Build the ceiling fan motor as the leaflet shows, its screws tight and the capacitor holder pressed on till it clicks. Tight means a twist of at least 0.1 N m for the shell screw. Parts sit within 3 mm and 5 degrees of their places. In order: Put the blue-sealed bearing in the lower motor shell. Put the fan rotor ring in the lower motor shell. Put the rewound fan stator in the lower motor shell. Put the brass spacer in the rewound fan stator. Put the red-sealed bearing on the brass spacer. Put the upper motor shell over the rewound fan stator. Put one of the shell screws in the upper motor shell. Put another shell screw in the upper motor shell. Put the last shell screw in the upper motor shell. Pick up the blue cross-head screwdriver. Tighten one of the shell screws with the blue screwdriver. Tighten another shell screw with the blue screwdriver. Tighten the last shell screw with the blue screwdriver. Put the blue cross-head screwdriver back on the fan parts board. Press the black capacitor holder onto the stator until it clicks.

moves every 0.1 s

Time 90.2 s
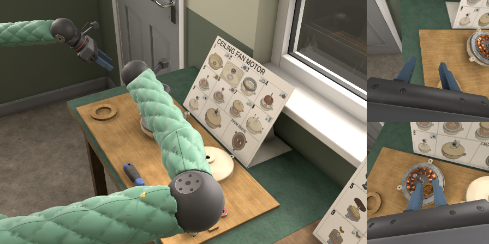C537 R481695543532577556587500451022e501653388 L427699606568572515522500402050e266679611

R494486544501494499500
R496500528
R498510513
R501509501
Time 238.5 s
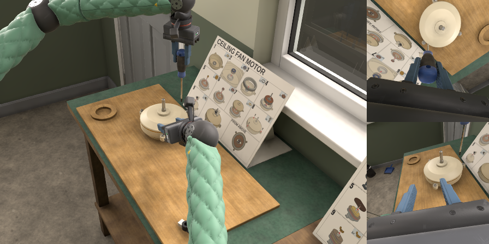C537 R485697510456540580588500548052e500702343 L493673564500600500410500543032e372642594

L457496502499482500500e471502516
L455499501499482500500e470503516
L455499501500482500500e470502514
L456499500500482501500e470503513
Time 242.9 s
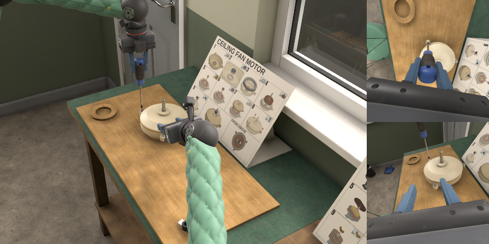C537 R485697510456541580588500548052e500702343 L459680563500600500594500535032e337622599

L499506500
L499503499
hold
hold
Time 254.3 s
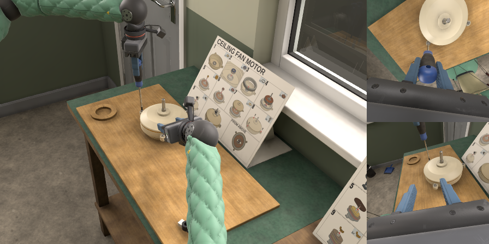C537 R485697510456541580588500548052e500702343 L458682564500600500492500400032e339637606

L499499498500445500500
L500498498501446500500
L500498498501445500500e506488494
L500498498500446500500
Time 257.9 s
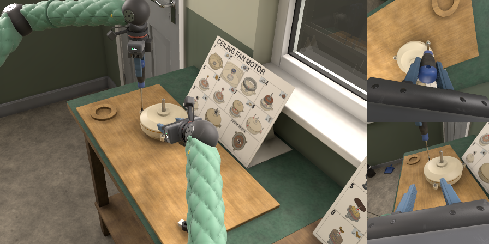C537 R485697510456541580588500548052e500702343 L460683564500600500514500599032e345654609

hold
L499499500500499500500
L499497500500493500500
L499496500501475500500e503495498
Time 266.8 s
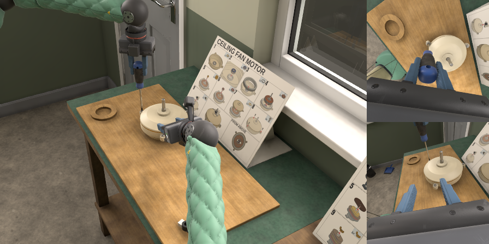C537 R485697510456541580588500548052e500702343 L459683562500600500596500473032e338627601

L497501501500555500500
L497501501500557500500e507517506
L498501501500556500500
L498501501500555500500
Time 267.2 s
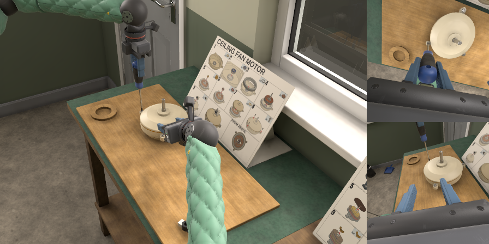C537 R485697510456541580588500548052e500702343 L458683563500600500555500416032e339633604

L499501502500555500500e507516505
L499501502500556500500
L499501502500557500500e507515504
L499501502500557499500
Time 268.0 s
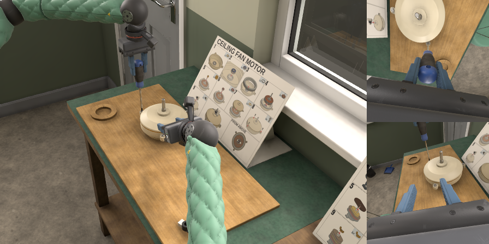C537 R485697510456541580588500548052e500702343 L459683564500600500409500459032e341643607

L501501500500556500500
L500501500500557499500e509514502
L500501500500556499500
L501501499500556500500e509512501
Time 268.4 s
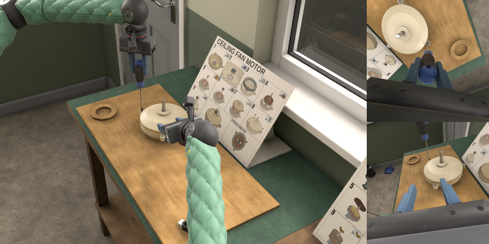C537 R485697510456541580588500548052e500702343 L459683564500600500408500538032e342648609

L501501499500556500500
L501501498500556500500e509513501
L500501498500556500500
L499501498500556500500e508512501
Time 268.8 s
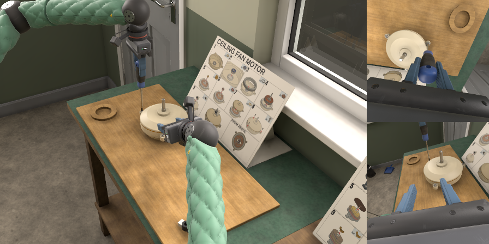C537 R485697510456541580588500548052e500702343 L460683564500600500465500593032e344651609

L499501498500553500500
L499501499500533500500
L499501499500513500500
hold
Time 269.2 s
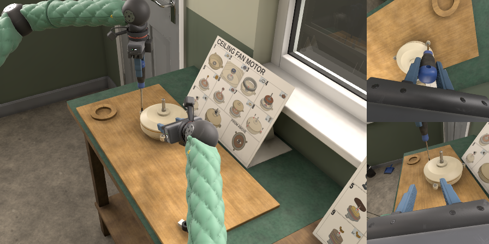C537 R485697510456541580588500548052e500702343 L460683564500600500514500599032e345654609

hold
L499499500500498500500
L499497500500493500500
L499496500500475500500e503495498
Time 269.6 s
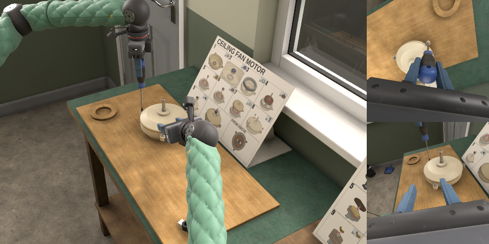C537 R485697510456541580588500548052e500702343 L460683564500600500509500600032e345654609

L498497501500457500500e501493498
L498497501501448499500
L498498501500446500500e502494498
L498498500500446500500
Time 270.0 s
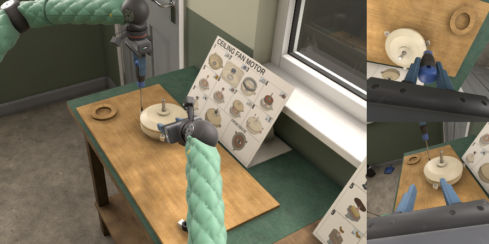C537 R485697510456541580588500548052e500702343 L460683564500600500442500582032e343650609

L498498500500445500500e500493498
L497498500500446500500
L497498500500446500500e502492497
L498498500500446500500
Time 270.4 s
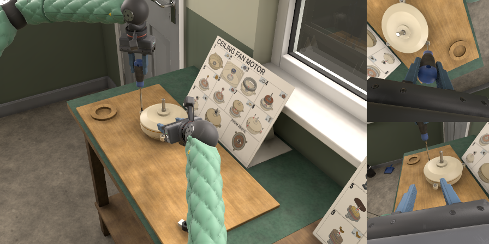C537 R485697510456541580588500548052e500702343 L459683565500600500401500515032e342646608

L498498499500445500500
L497499498500446500500e502492497
L497499498500445500500
L498498498500445500500e503491496
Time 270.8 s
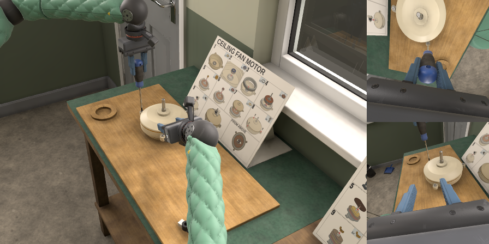C537 R485697510456541580588500548052e500702343 L458683564500600500421500438032e340642607

L498498498500445500500
L498498498501446500500e504490495
L499498498501446500500
L499498497500445500500e505488494
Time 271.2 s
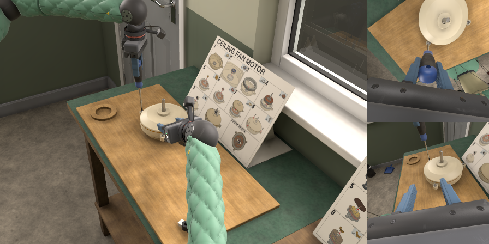C537 R485697510456541580588500548052e500702343 L458683564500600500490500400032e339637606

L499498497500445500500
L500498498500445500500
L500499499500446500500e506489494
L500498498500445500500
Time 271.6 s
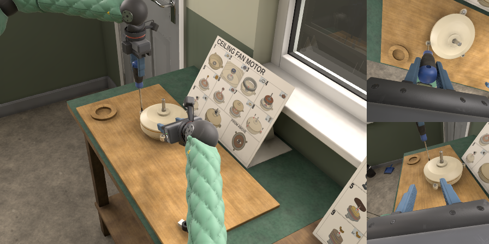C537 R485697510456541580588500548052e500702343 L458683563500600500558500418032e338631603

L500498498501445500500
L501499499501445500500e507487492
L501499499500449500500
L500500500501468500500
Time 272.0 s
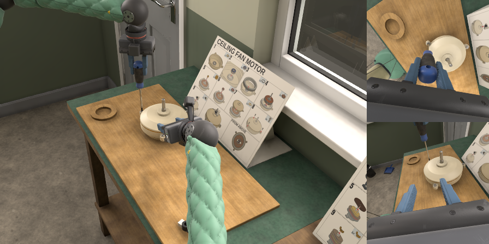C537 R485697510456541580588500548052e500702343 L459683563500600500600500494032e338625601

L499502500500492500500
L499501500500520500500
L498501500500543500500e508513504
L497501500500554500500
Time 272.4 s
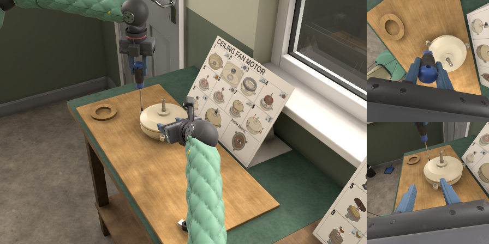C537 R485697510456541580588500548052e500702343 L459683563499600500596501474032e338627601

L497501501500556500500
L497501501500555500500e507519507
L498501501500556500500e507515505
L498501501500556500500
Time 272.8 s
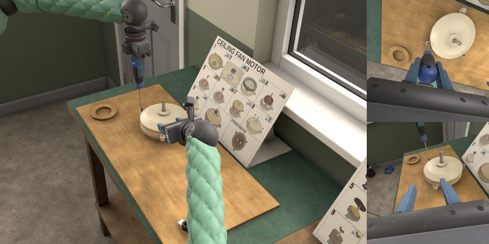C537 R485697510456541580588500548052e500702343 L458683563500600500556500417032e338633604

L498501502500557500500
L499501502500556500500e507516505
L499501502500555500500
L499501501500556500500e508514503
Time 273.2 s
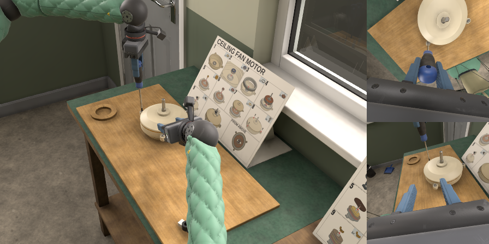C537 R485697510456541580588500548052e500702343 L458683564500600500468500405032e339638606

L500501501500556500500
L500501501500556500500e509513502
L501501501500557500500
L500501501500556500500
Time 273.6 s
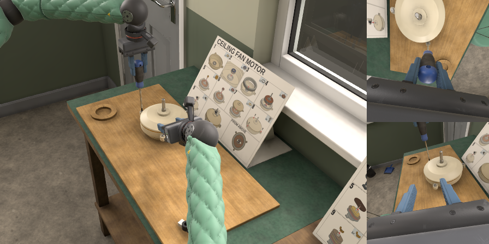C537 R485697510456541580588500548052e500702343 L459683564500600500409500459032e340643607

L501501500500555500500e509514502
L501501500500556500500
L501501499500556500500e510512501
L501501499500555500500
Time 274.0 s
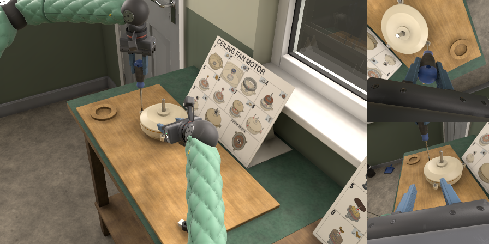C537 R485697510456541580588500548052e500702343 L460683564500600500408500538032e342647608

L500501499500556500500e509512501
L500501498500556500500
L500501498500557500500e509512501
L500501498500555500500
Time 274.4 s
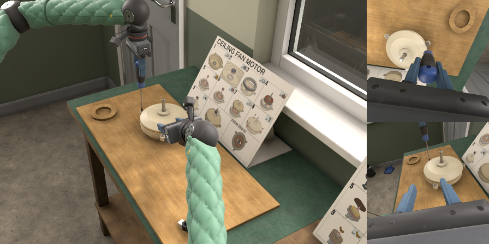C537 R485697510456541580588500548052e500702343 L460683564500600500466500594032e344651609

L499501498500551500500
L499501498500533500500
L499501499500513500500e505502499
hold
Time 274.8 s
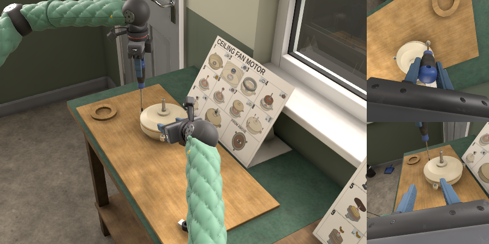C537 R485697510456541580588500548052e500702343 L460683563500600500513500599032e345653609

hold
L499499500500499500500
L499497500500493500500
L499496501500475500500
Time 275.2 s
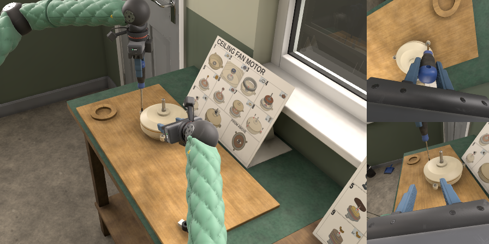C537 R485697510456541580588500548052e500702343 L460683564500600500511500599032e345653609

L498497501501457500500
L498498501501447500500e502494498
L498498501500446500500
L498498501500446500500e501493498
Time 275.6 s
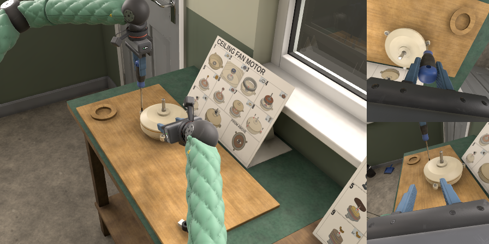C537 R485697510456541580588500548052e500702343 L460683564500600500442500581032e343650609

L498499500500446500500
L497498500500445500500e501492497
L497499500500446500500
L497498499500446500500e502492497
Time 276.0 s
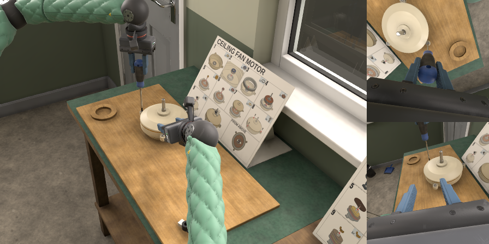C537 R485697510456541580588500548052e500702343 L459683565500600500401500514032e341646608

L498498499500445500500
L497498499501445500500
L498498498500446500500e503491496
L498498498500446500500
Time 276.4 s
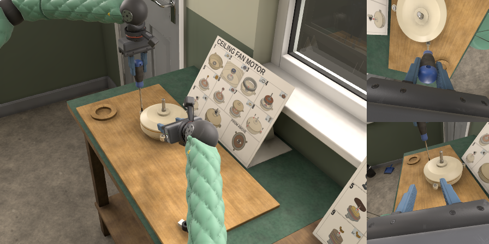C537 R485697510456541580588500548052e500702343 L459683564500600500422500437032e340642607

L498498498500446500500
L498499498500446500500e504489495
L499498497500446500500
L499498497501446500500
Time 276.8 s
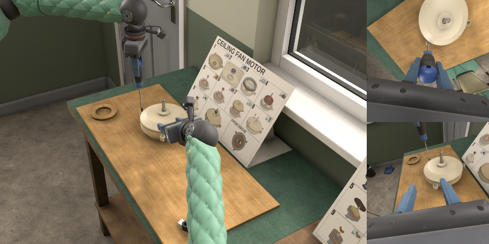C537 R485697510456541580588500548052e500702343 L458683564500600500491500400032e339636605

L499498498501445500500e505490495
L500498498500446500500
L500498498500445500500e505487493
L500499498500446500500
